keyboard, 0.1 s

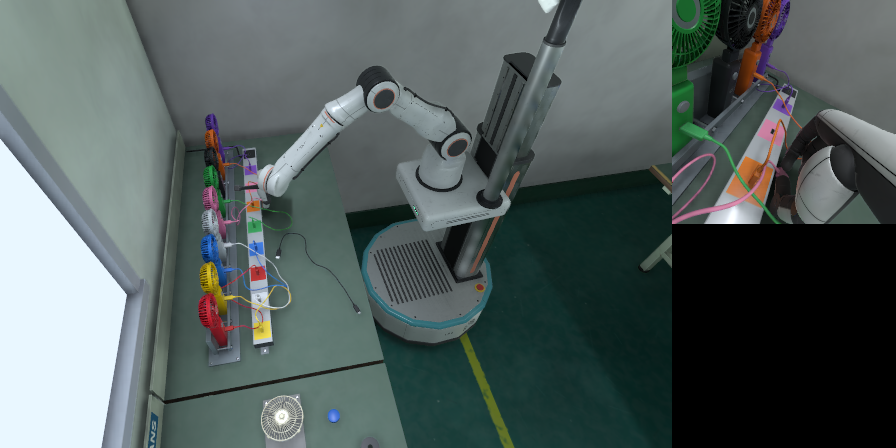R -280 1117 1043, -17 99 4, -12 -6 99, 1, tips 23 50 155, 26 81 157, 9 62 93, -14 59 83, -31 58 76. Base. Camera 1137, -1 77 64, 100 1 0

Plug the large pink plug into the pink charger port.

> f2 x1
